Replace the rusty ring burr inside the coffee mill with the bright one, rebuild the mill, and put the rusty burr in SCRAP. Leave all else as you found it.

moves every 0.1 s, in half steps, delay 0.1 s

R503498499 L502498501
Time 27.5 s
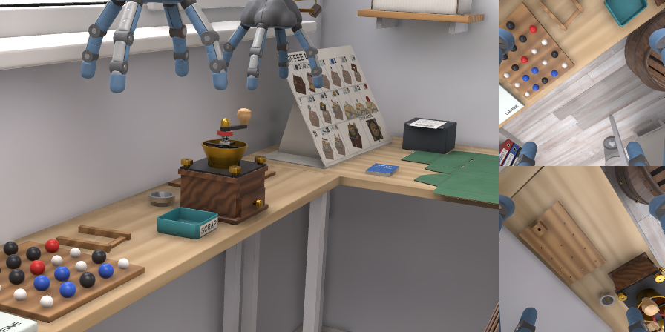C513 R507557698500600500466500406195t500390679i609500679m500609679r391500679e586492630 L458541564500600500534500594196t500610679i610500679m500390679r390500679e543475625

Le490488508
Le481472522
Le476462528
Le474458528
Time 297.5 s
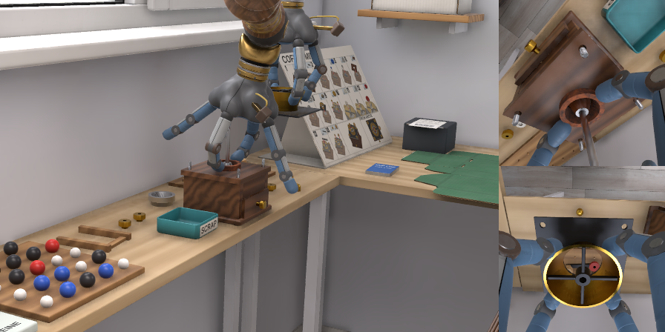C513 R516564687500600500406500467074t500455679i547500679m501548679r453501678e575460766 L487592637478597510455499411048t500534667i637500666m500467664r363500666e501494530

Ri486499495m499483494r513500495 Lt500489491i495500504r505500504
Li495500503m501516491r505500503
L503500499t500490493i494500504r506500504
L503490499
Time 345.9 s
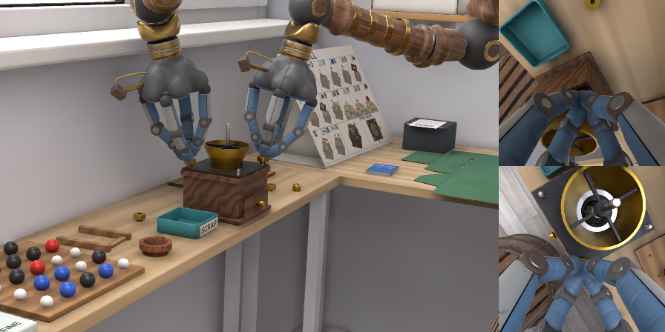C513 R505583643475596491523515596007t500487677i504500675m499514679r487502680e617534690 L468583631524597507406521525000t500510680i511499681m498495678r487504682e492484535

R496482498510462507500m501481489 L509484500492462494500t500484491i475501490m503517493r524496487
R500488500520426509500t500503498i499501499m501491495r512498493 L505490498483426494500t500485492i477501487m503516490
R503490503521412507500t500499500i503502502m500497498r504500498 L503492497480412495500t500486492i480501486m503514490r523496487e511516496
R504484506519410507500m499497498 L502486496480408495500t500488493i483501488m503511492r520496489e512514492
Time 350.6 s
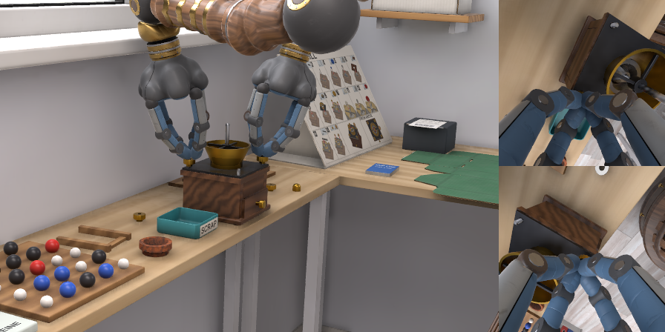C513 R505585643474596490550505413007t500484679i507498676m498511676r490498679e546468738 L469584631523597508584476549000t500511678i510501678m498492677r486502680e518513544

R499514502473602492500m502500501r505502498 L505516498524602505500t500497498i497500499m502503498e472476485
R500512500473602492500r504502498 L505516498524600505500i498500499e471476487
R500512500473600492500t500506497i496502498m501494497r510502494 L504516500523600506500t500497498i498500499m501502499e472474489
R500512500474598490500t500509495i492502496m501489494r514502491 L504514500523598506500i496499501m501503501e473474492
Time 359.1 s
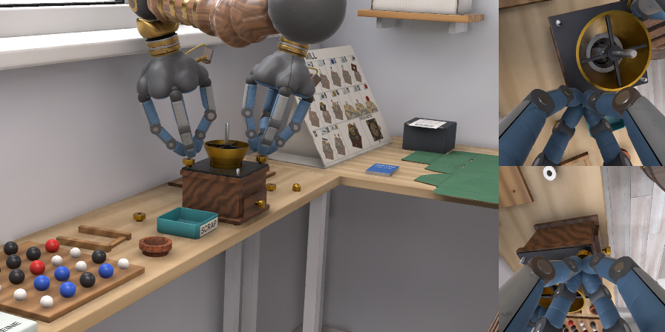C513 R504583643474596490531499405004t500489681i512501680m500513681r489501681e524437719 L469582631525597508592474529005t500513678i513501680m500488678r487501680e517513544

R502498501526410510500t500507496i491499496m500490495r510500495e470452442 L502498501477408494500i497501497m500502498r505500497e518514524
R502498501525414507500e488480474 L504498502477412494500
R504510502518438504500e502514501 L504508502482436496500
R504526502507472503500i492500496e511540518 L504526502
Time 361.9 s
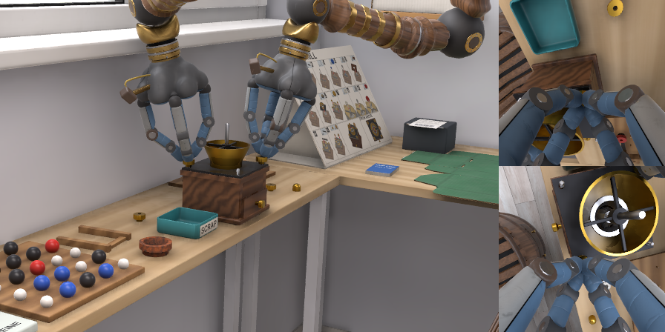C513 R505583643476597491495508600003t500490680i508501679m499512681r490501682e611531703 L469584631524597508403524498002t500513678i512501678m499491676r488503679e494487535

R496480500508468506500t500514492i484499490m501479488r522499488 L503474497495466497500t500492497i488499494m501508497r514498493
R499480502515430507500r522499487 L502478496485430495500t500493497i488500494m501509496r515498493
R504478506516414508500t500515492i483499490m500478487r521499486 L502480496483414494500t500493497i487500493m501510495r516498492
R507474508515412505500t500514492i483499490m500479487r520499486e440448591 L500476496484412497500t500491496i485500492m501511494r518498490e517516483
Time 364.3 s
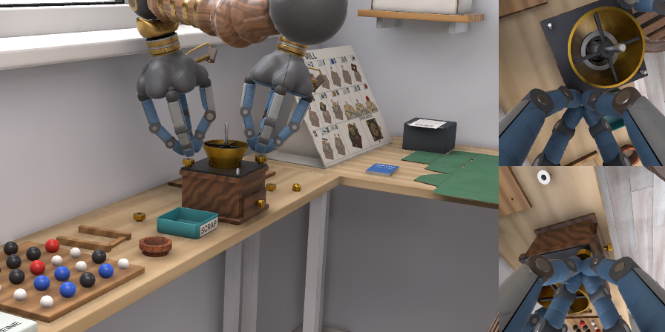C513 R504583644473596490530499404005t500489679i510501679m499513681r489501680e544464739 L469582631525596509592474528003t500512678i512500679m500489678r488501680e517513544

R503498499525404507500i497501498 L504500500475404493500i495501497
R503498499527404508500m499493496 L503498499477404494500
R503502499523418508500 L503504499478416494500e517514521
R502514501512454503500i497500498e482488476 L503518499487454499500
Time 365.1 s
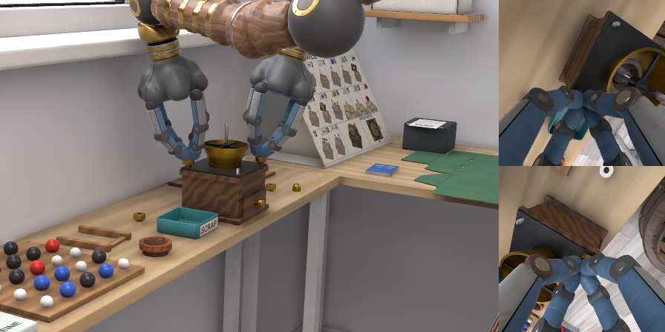C513 R504584644474596490560508420003t500487680i509499677m498510678r488498680e538457734 L468584631523597508577476559003t500512678i510501677m498490677r488501680e521516547

R500512500474598490500i498503499r507500496e583606536 L505516503523598506500
R500512500473600492500m501498499e588608525 L506514501523600506500i498499500
R501512498473600492500i499503500m501498499r506500497 L508514502526600505500r506498497
R501510498474598490500t500509496i494503498m501492496r512500494 L508514502526598505500t500499499
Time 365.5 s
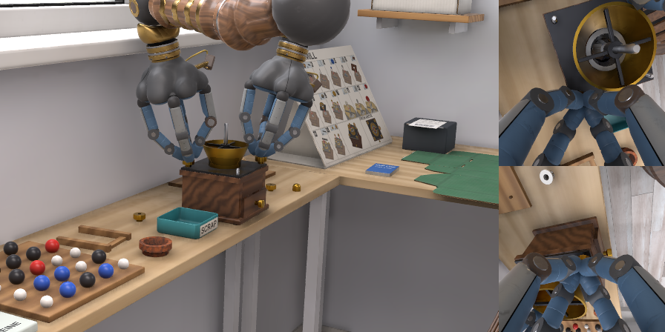C513 R504585644474596490480485403004t500487679i508499676m498511679r488498680e556479741 L468585631523597509595479477003t500513677i510501678m498491675r488502679e515511542

R502510496474598490500t500514493i487502493m501484491r519500489 L507514503523598506500i499499499e472474489
R503510495473598492500t500516492i484502491m501480488r522500487 L509512504523598506500m503499501r505498498e469472490
R501510494473598492500t500516492 L509512504526598505500e473474492
R499510493473598492500i484501491m501480488r521500487 L509512504526600505500e475476493
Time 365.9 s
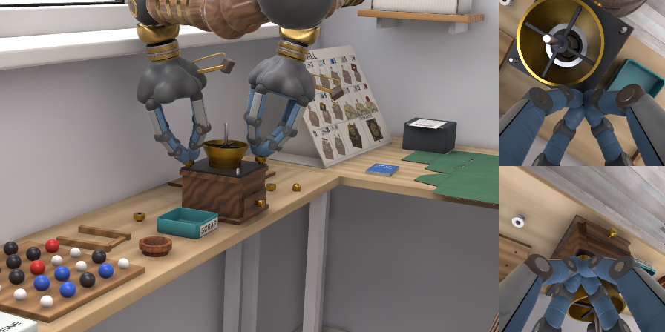C513 R504585645475596491426475438003t500489679i508500677m498511679r490499679e576499738 L468585630523597508562491422003t500514678i512501678m499492675r488504679e509505539

R499512493473600492500t500516492i483500491m501479489 L509512504526600505500e476476495
R496512494472600494500r522500487 L509512504526598505500t500498499r504496498e478476496
R494512493472598494500m501478488r524500489 L511512505526598505500e479478497
R494512493472596494500i482499490 L512512503526598505500r504495498e481478498
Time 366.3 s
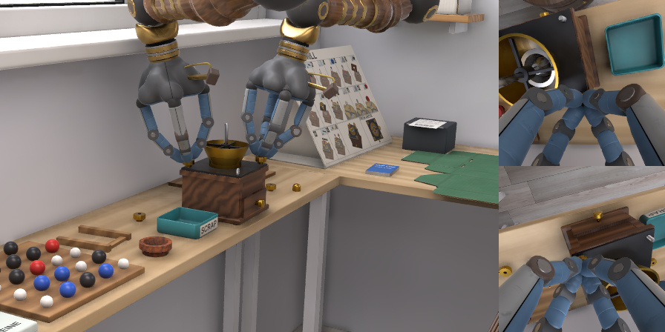C513 R505585645475596491403476510002t500489680i508501678m499511680r490499680e595517726 L468585631523597508493510401005t500514678i512501678m500490676r488504678e503499536

R494512493472596494500t500516491i482500489 L512512503524596505500t500499499e483480499
R495516491475594493500t500517491i481500489m501477487r524500487 L512512503524594505500e482480501
R495516491475594493500m501477486 L513512501523594506500e482480501
R495516491472594494500 L513512501523594506500e484482501
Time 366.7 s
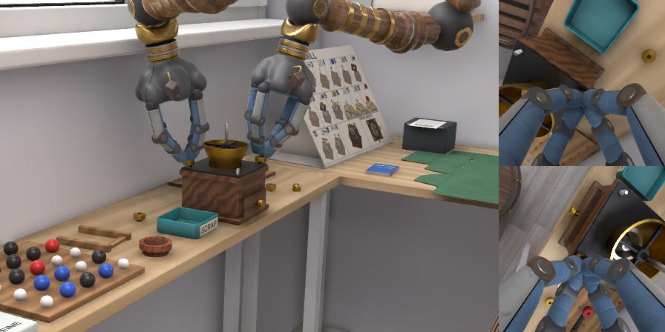C513 R505584645475596491440492580003t500489681i508501679m499512681r491500682e609529707 L468585631523597508423523440006t500515677i511502677m500490677r487504679e499493535

R494518493472594494500 L511512501524596505500e486484502
R492518494473596492500i481499488r524500485 L511512501524596505500e486484502
R490516493475596493500 L509510500523594506500i498498500e486482502
R491512496474592495500 L509508500523592506500t500497499i496498500m502503499r508496497e486482502
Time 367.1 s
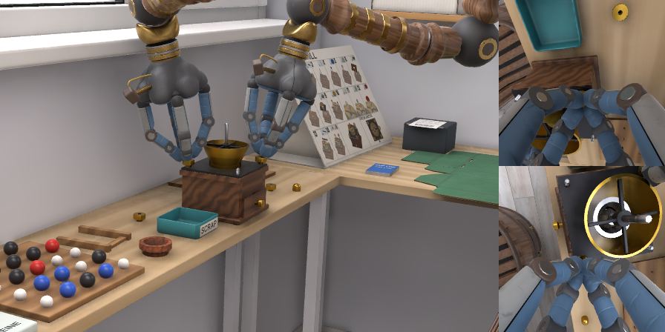C513 R505584644475596491498509600003t500489681i508501679m500512681r491501682e616534691 L468585631523597508403523500006t500515677i510502676m500489677r486503680e495488535

R490502498481562498500e505502485 L508496502516562503500t500492497i489498496m501510495r515497492
R492488498t500512493i487499492m501482490r518499490e495500496 L508482502t500495498i494498498m501506497r510498495
R493486497506476505500t500509495i492499495m501487493r514499493e491498509 L506482501494474495500t500494498i492498496m500506497r509499495
R498490499517434510500t500507497i495499498m501490495r510499495e487492529 L503488499484430492500t500494498i491499496m500508496r510499495
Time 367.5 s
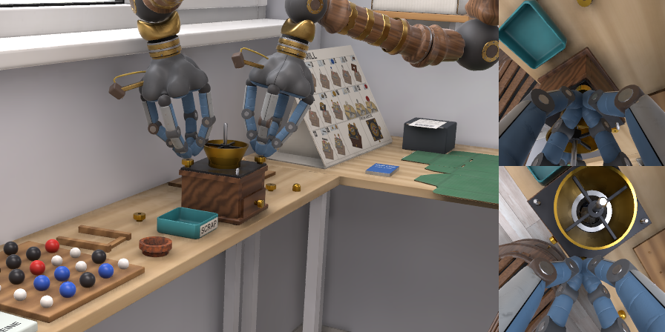C513 R503582644475596490515514598004t500489681i508501679m499512681r491500682e616534690 L468582631524597508404522518004t500513677i510501678m500489677r489501679e493486534

R504492502522414510500t500507496i495500497m500491495r508500494e481488546 L504492500481414493500t500493497i490499495m500509495r512499494
R506488505521412507500t500507496e471482557 L503488497480412495500t500492497i488499494m500511495r513499493
R506480507518412504500 L502482496482410496500t500496498i494500496m500506497r508500496
R505474509516410503500i495500497 L498474495484410497500t500498499i496500498m500503498r505500497
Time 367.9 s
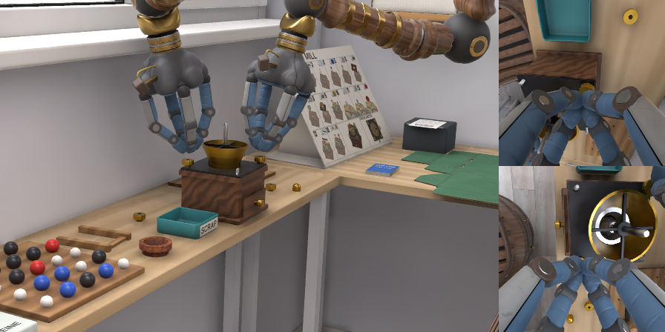C513 R504580644476597489450497586004t500489681i509501679m499513681r490500681e610530702 L468580630522597511417524450003t500512678i510500678m500489678r490500679e498490531

R507472508514410504500t500506496m500491495r508501495 L498472495486410496500m500503498
R507470508512410503500 L497470492487410494500i496500498
R506474507511410505500e436444587 L498474495488408492500r506500497e524524491
R505480504512408508500 L499480497486408491500e522524499
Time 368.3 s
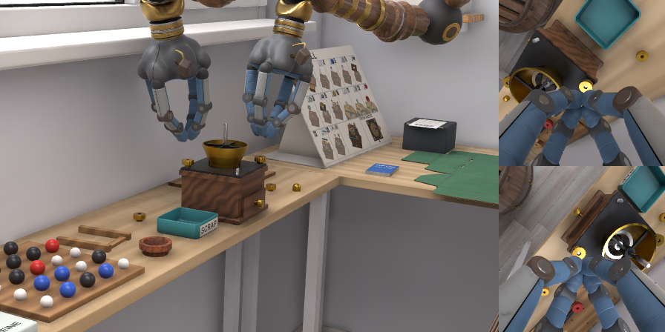C513 R505573646482597485404486524005t500488680i509501679m499513681r489500681e598520721 L467573629517597515479519404005t500512678i511500679m500488678r489500679e504496527

R505488504510428507500 L501490498488430492500t500498499e517522506
R505496504503466503500t500506497i496501498m499491496r508500496 L503496499495466496500
R504500502 Lm499504498
hold
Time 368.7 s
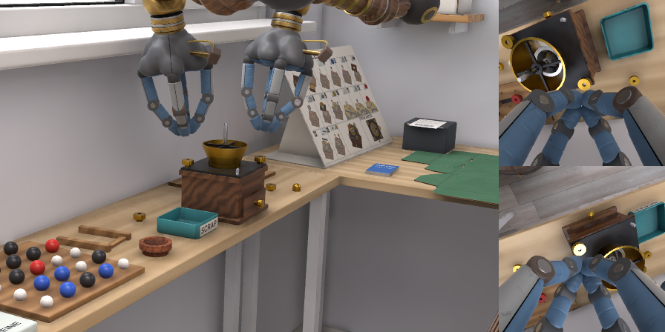C513 R506572646484597483401483499005t500488680i509501679m499513681r489500681e592514730 L467572629516597516504515401005t500513678i511500679m500488678r489500679e507500527

Rm499492495 Li496499498
R500502500505478504500t500505497 L502502501495478496500
R501508498514438513500m500492495 L503508503487438490500
R499516497520412518500r507500495 L504516506481412484500e519528531
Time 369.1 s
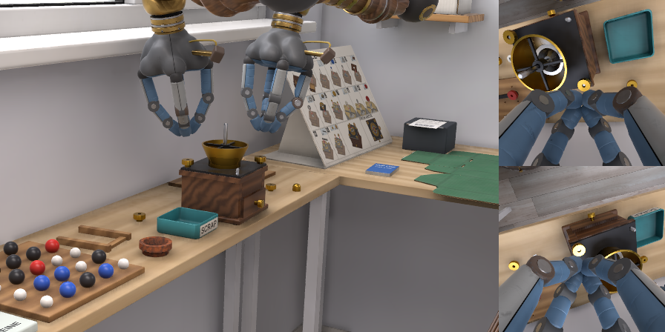C513 R505573645482597485408478467005t500488680i509501679m499513681r489500681e587509734 L467573629517597515535508407005t500513678i511500679m500488678r489500679e509502529

R497522497522404519500 L506522507478404481500e517528539
R498528495524404520500i497501498 L505528504475402482500e519528544
R499530493526404521500r507499496 L508530506473404483500e518528546
R498526495527404519500 L506528505473404483500i496500498e515524544
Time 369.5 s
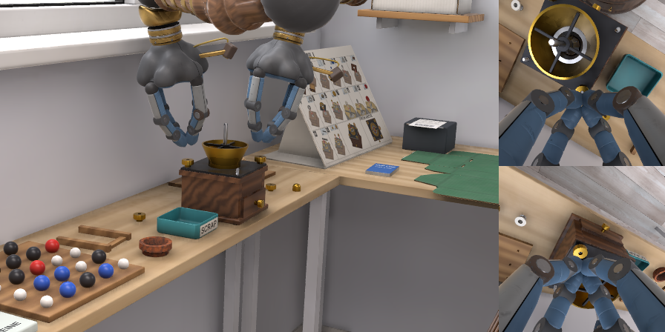C513 R504580644477597489460480411005t500488680i509501679m499513681r489500680e572494741 L468580630522597510589484456005t500513678i511500679m500488678r489500679e513509538

R498520495527404517500i497501498m499492496 L505522504474402486500e517522539
R499514497526404514500m499493496 L505514503474402490500e520520533
R501506498525402512500 L504508500474402490500e521520530
R503500499526402510500i497500498 L503500499475402493500e521520527
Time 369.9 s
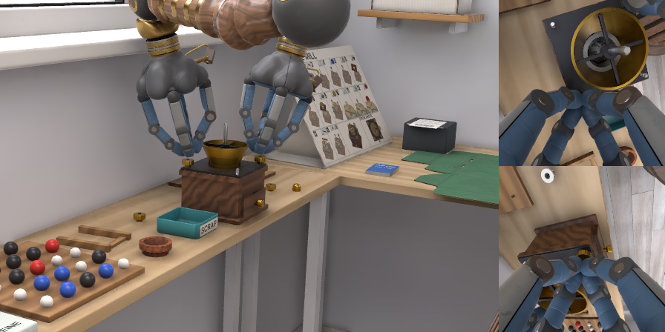C513 R503583644474596490525497403005t500488680i509501678m498513680r489500680e553475741 L468583631525596509593474524005t500513678i511500679m500488678r489500679e518514545

R503498499526404510500t500504497r507500496 L502498501475402493500
R503498499525406507500 L503500499475404493500
R503508499518436504500 L503512499484436497500e512508517
R502522501506480501500 L503526499496480500500
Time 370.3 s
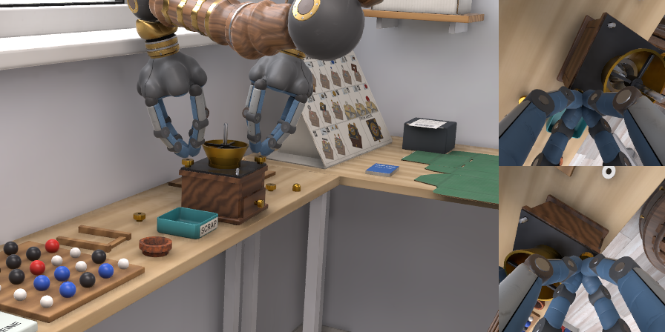C513 R503584644474596491578515440005t500488679i509501678m498513680r489500680e538458735 L468584631525597509557478579005t500513678i511500679m500488678r489500679e524518549

R502520501491530496500 L503522499507530503500
R500516504479574493500i497501498r506501496e560580528 L506518501517574506500t500498498i498498499m501502499
R498514504474596490500m501496498e577598529 L505518503523596508500
R499514502474600490500t500505497i498502499m501497498r506501496 L505516503525602507500r506499497
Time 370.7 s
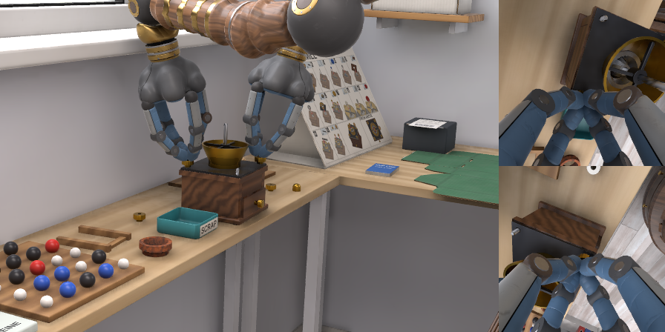C513 R504585644474596490546502411003t500487680i509499677m497510678r489498680e549470740 L468585631523597509586475545005t500514678i509502677m498490676r489502680e520515546

R500512500474600490500 L505516503525602507500r506499497e470478484
R501512498474602490500i499502499m502497498r505500497 L506514501523600506500i499497500e468474483
R501510498474602490500t500510495i492502496m502489494r514500493 L508514502523600506500m502500501e471474487
R502510496473600492500t500515492i485501492m502481489r521500488 L507514503526600505500i499498499r505499497e473476487
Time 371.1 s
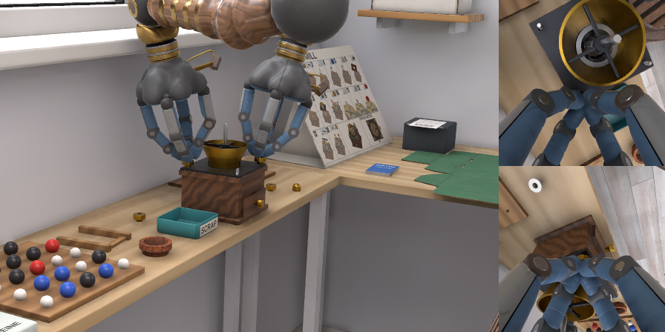C513 R503585645474596491472483406004t500488679i508500676m498512679r489499679e568492740 L468585630523597508593480469004t500514678i510501678m498491676r489503679e514510542

R503510495473600492500t500515492i484501491m502480488r522500487 L507514503526600505500t500498499m502499501e475476488
R502512492471600491500i483500491m501479489r521500488 L509514504525600507500e474476490
R500512491471600491500t500515493r521500488 L510514502526600505500t500498498r504498498e476476491
R500512491471598491500 L512514503526598505500r504497498e478478494
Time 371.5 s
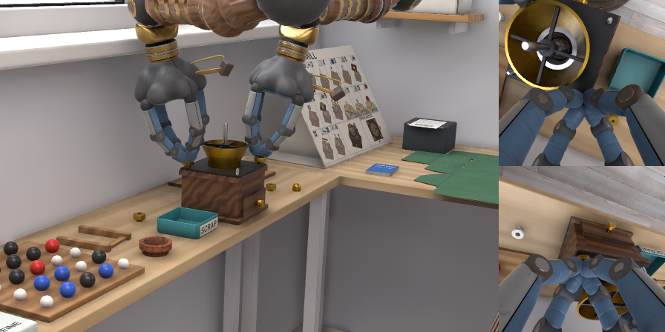C513 R504585645475596491411473464002t500489679i508501678m498511680r490499680e588511731 L467585630523597508538499407004t500515678i511501678m499491676r489503678e508504538

R497512492473596492500t500516492m502478487r522500487 L511514505526598505500e479478497
R496514494473596492500i482499490r524500488 L512512503524598505500t500498499e479480497
R496514494474596495500m502478487 L513512501524596505500e479480497
R494514493474596495500i482499489 L514512502524596505500r504498499e481478498
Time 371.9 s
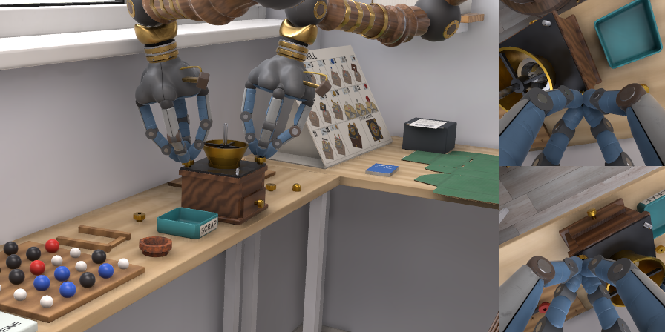C513 R504584645475596491407478528003t500489680i508501678m499512680r491500681e604525715 L467585631523597508475514404006t500515678i512500678m499489677r489503678e503498536

R495516491473596492500m501477487r524500487 L513512501524596505500e482480501
R496516489473596492500t500517491 L513512501524596505500e484482501
R496516489473596492500 L513514500523596506500r504497498e484480501
R495516491472596494500 L512514499523596506500e484480501
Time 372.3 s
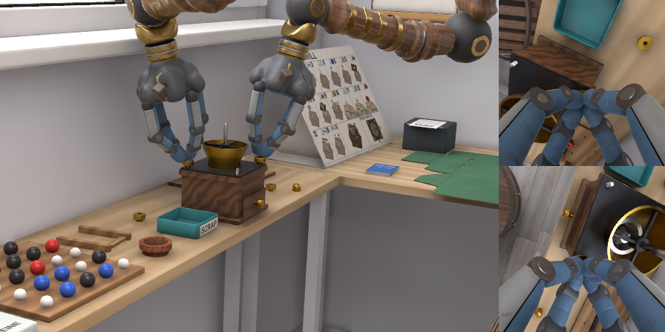C513 R504584645475596491449494586003t500490680i508502679m499513681r491501682e615533696 L467585631523597508418524449007t500515678i510501677m499489677r488503679e498493535

R493518490472594494500r524499486 L510514498524596505500t500493496i492498496m501508495r511498494e486484502
R493516490473594492500 L509512500523596506500t500488494i486498492m502514491r518498489e486484502
R491514491473596492500 L507510499523596506500t500487494i485498492m502515491r520498488e486482502
R491510496474588495500 L507504499522586506500r520498488e487482500
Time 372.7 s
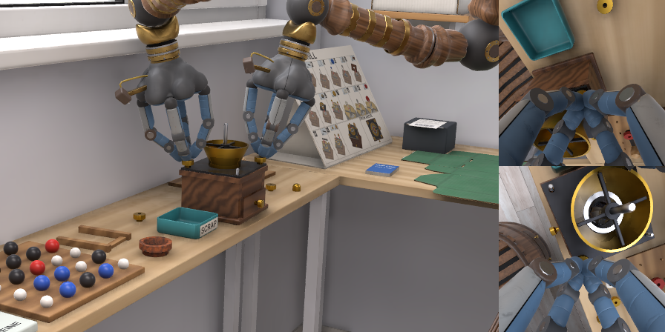C513 R505584644475596491517514597003t500490680i508502679m499513681r491501682e618535686 L468585631523597508404521520003t500513677i508500676m498490676r488502679e495488535

R492498498486552498500m501475485 L507490499513552501500i485499493m502515492
R494488499497510501500 L507478499503510499500i486500493r520498489
R494486499510462507500i482498489 L505480498491460496500t500488494i485500491m502516491
R500490500519426511500t500509495i491499495m502485492r513499491 L503490497481424493500i485500491
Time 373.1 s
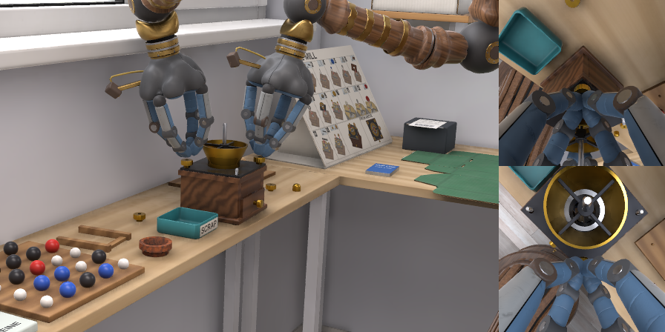C513 R503582643475596491517514597003t500490680i508502678m499512681r491501682e618535684 L468582631524597509405522520003t500512678i508500677m498489678r490501679e494487533

R505492503522412510500t500505497i496499498m501491495r507500494e493496519 L505494498479412493500m502517490r519499488
R505488504521410507500i496500498 L503490499480410495500t500488493i484500490r520499488
R506482507520410505500 L501482498480410495500e515516491
R506478507516410503500i496499497 L497476497484410497500e515514487
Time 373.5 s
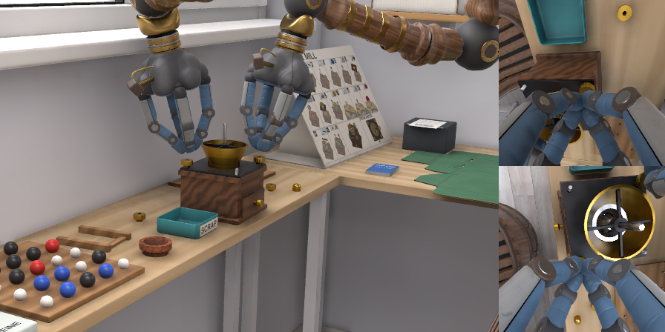C513 R504579644477597489450498586005t500489680i509502679m499513682r490501681e616534689 L468579630522597511416524451003t500512678i508500677m499489678r490501679e498491531

R506474507514410502500r508500495 L496474494486410496500t500493496i491501495m501510495r512499493e520518485
R507472508514410504500t500505496e468486551 L499474493487408494500t500498499i498501499m501503499r505498497e526524486
R508474506513408506500m500491495r508501496 L500474496487406494500e526528492
R506480507514404509500 L499480497486406491500e527530499
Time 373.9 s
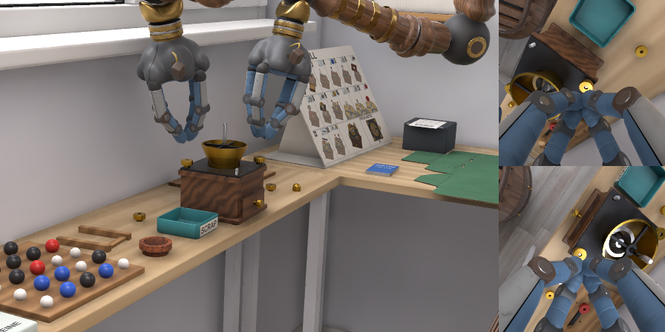C513 R505574645482597485409489540005t500488680i509501678m499513681r490501681e609531700 L467574629517597515463520409006t500513679i509500678m499488679r489501680e504496527

R504486506513414510500i496500498r507501496 L500486500487414490500t500497498i497501498e525528507
R503492503506450507500m500492495 L500492500492448494500m500504497
hold
Rr507500496 Lr506499497
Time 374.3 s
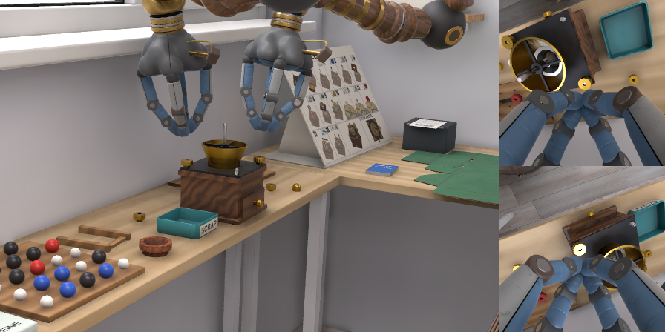C513 R505572646484597484401483500005t500489679i509502678m499514681r490501680e602526713 L466572629516598515503515401006t500513679i510500678m499487678r489501680e508500528

R503500499500500500500i497500498 Lm500504498
hold
Rt500505498
Ri497499498
R504500502 L504500502
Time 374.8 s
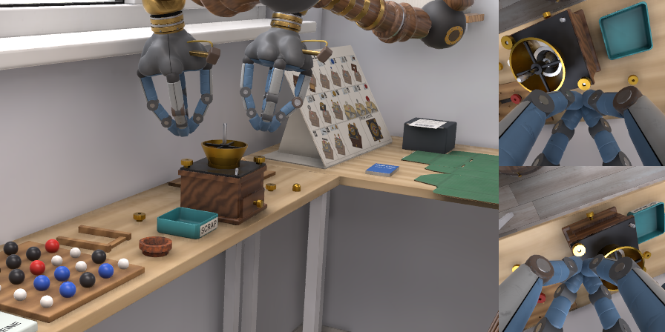C513 R505572646484597484401483500005t500489680i509502678m499513681r490501680e602526712 L466572629516598515503515401006t500513679i510500678m499487679r489501680e508500528

Rt500504497m500492496 L504500502
Lt500498499i497500499
Rr506499496
hold
Rm500493496
Re488492512 Lt500497498
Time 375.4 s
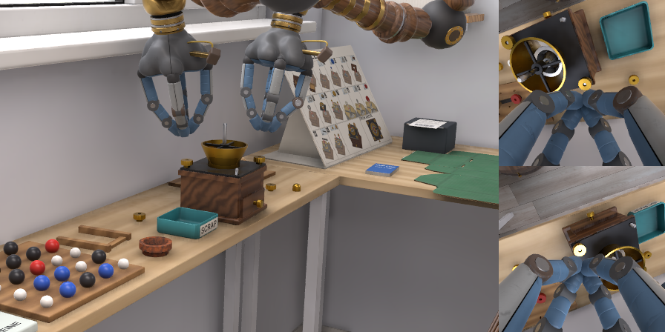C513 R505572646484597484401483500006t500488679i509501678m499513681r489500680e603526713 L466572629516598515503515401007t500513679i510500678m499487679r489501680e508500528

Re475480535
Re468470549
Re466466550
Ri498500498e465464548
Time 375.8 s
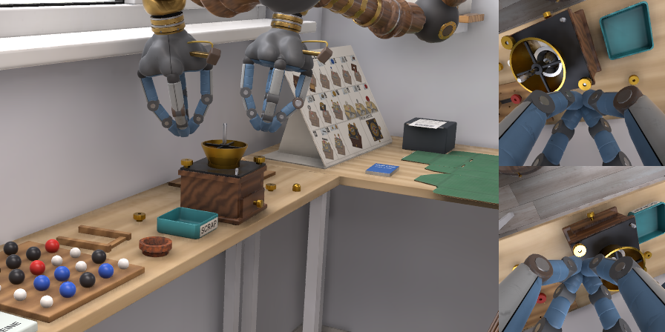C513 R505572646484597484401483500006t500488679i509501678m499513680r489500680e597520722 L466572629516598515503515401007t500513678i510500678m499487679r489501680e508500528

Re464464545
Ri498500499e465460543
Rt500504498r506500497e463458542
Re462456540
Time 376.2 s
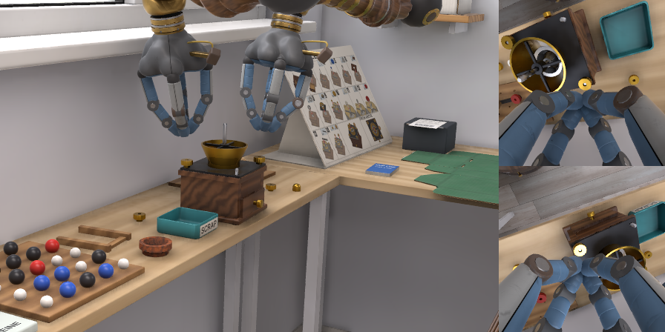C513 R505572646484597484401483500005t500488679i510501678m499513680r489500680e589511732 L466572629516598515503515401007t500513678i510500678m499487679r489501680e508500528

Rt500501499i502500501m499497499r501500499e461456537
Re460454534
Re459452532
Re459452527
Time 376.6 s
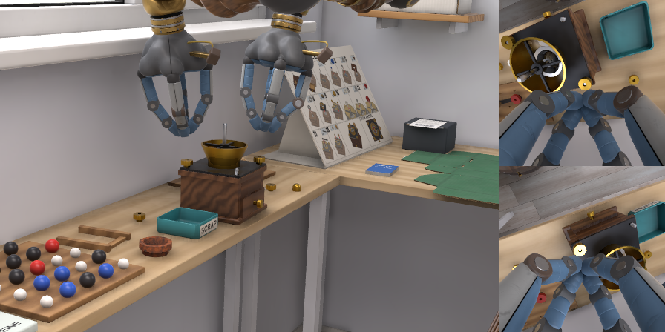C513 R505572646484597484401483500007t500487679i511501678m499514681r488500680e580501740 L466572629516598515503515401007t500513678i510500678m499487679r489501680e508501528

Re458450525
Rt500500499r500501499e457448522
Rt500499499i501500499m500497497r502501498e458448520
Rt500500498i500500498m500495496r504501497e457446517
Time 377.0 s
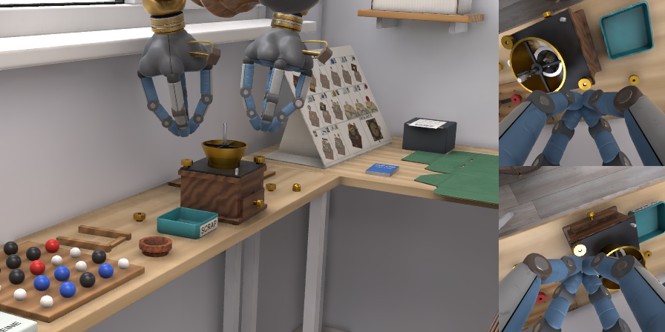C513 R505572646484597484401483500007t500487679i512501678m499513680r488500680e571490745 L466572629516598515503515401007t500513678i510500678m499487679r489501680e508501528

Rt500503497i496501496m499492494r507501495e457446513
Rt500508495i489501493m499486491r513501491e458446509
Rt500507496i491501495m499488492r511501493e457444507
Rt500499500i500501500m499497498r502501499e458446505
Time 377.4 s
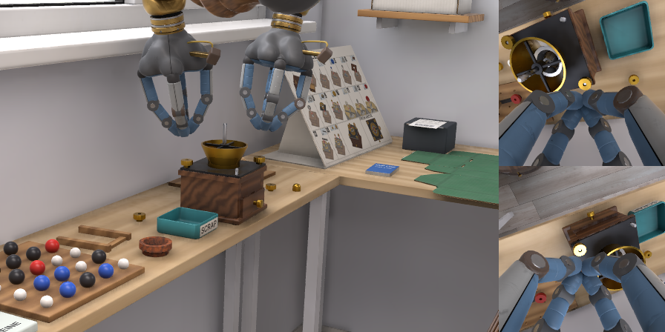C513 R505572646483597484401483500004t500488677i510501676m499512678r490500677e562477747 L466572629516598515503515401007t500513678i510500678m499487679r489501680e508500528

Rt500499500r501501499
Rm500498498r501500499e489488499
Rm500497498
hold
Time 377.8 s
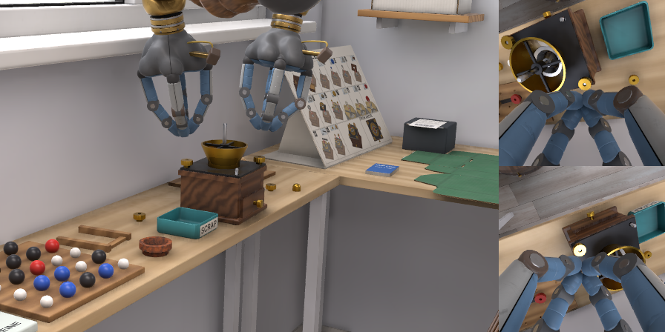C513 R505572646484597484401483500007t500486677i511501676m499513678r489500678e558473748 L466572629516598515503515401007t500513678i510500678m499487679r489501680e508501528

Rt500501500
hold
hold
R501502498503482503500i499501500 L502500501497482497500
R501504498507458508500t500502500r503501499 L504504502493458492500
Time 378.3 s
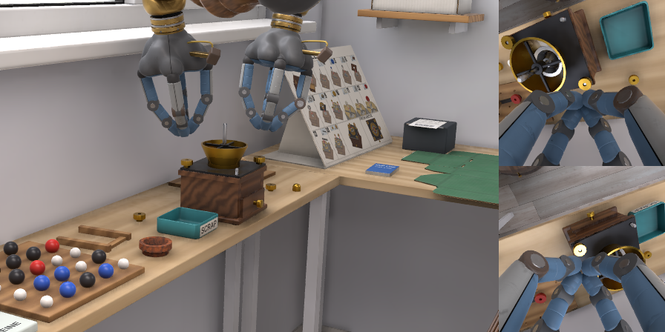C513 R505573646484597484402482489007t500487678i512501677m499513678r489500678e558472748 L466572629516597515513513402007t500513678i510500678m499487679r489501680e508501528

R501506498511448510500e462456491 L504506502489446490500
R500506500513444510500 L504506502489444490500
R499512497516430514500t500501499m499496498e450446479 L504514502484432486500e512518527
R498522495520414518500e438440467 L505522503479414484500e512522536
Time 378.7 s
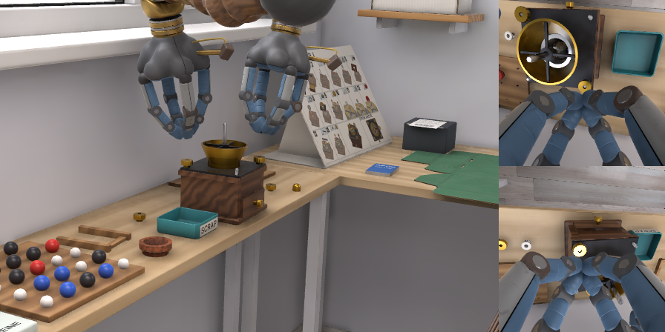C513 R505576645481597486423477441006t500487678i512502677m499513678r489500678e548462744 L467575630519597513560499420007t500513678i510500678m499487679r489501680e512506532

R496526494524404520500e431438453 L506526507475404482500e516526542
R496526494526402521500e429438443 L506530505473400481500e517526545
R496524494528404520500e432438433 L506526505472402485500e517522543
R500518496528404515500e433436425 L505518504473402487500e517518539
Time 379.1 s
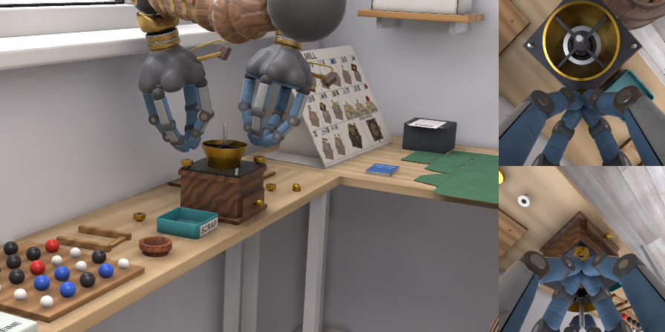C513 R503582644475596489489486402007t500487678i511502677m499513678r489500678e533448732 L468582631524597509596478486007t500513678i510500678m499487679r489501680e516512541

R501514498525412512500 L505516503476410491500e516516532
R501520498515448507500e479492468 L504524500485448495500
R503526499502494501500e516544512 L504528502498494499500
R503516503488546497500e542570542 L504520502511544505500
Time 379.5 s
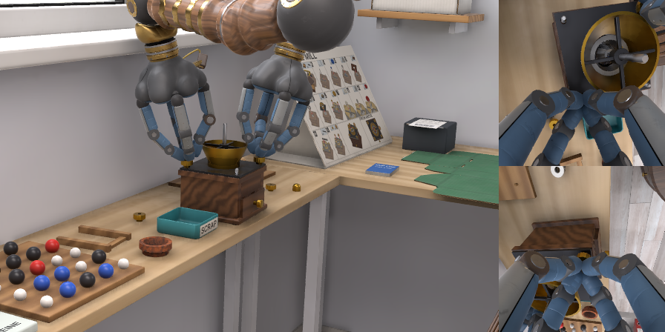C513 R503585644475596490520495402007t500487678i510501676m499513678r489500678e529446726 L468585631525597509595474518005t500514679i510501678m499489677r490503679e518514546

R498510504477582492500t500504498i496501499m500492496r506501497 L505518504521582507500i497500498
R497508501474596490500t500509495i491501495m501484492r514500492 L503518503524596509500r504496498
R500510500474598490500t500511494i487500493m501480489r518500489e578600545 L503518503527600508500t500497498i498500498m500501499e474480486
R501510498472600489500t500511495r517500490e582600533 L504518506527600508500r503495498e471476487
